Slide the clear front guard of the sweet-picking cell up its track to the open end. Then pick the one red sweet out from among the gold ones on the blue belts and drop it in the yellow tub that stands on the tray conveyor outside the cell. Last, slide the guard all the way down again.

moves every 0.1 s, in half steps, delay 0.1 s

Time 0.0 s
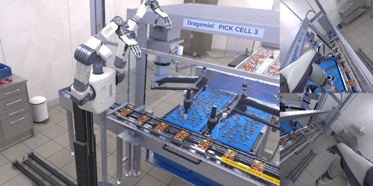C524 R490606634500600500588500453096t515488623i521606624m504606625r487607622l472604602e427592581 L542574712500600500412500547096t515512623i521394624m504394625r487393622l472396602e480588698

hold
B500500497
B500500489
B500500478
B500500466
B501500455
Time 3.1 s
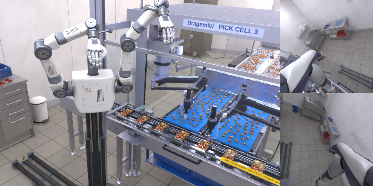C524 R443606592500600500525500403096t515488623i521606624m504606625r487607622l472604602e361592603 L535574606500600500475500597096t515512623i521394624m504394625r487393622l472396602e483588643

hold
R500502500 L500502500
R500512500e500512500 L500512500e500512500
R500528500e500528500 L500528500e502528500
R500542498e500542500 L500542500e500542500
R500550498e498546498 L500552498e491544498
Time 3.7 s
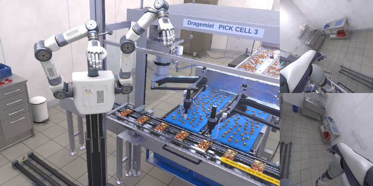C524 R442611593500600500525500403096t515488623i521606624m504606625r487607622l472604602e361595603 L535578606500600500475500597096t515512623i521394624m504394625r487393622l472396602e483590643

R500554500e497546496 L500554498e487544496
R500546500e500544498 L500546500e494542499
R498542500e500542500 L500542500e500542500
R500542500e500542500 L500542502e500542500
R500542502e500542500 L500542502e502542500
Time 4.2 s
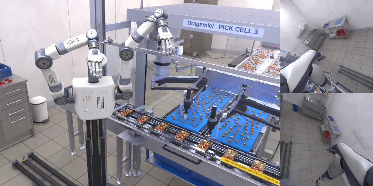C524 R442623592500600500525500403096t515488623i521606624m504606625r487607622l472604602e361607602 L535591606500600500475500597096t515512623i521394624m504394625r487393622l472396602e481602643

R500542500e500542500 L500542500e502544500
R500540500e500542502 L500540498e502542500
R500544500e500542500 L500544500e500544500
R500536500e502542502 L500538500e507542503
R500526500e505536505 L500526500e518538507
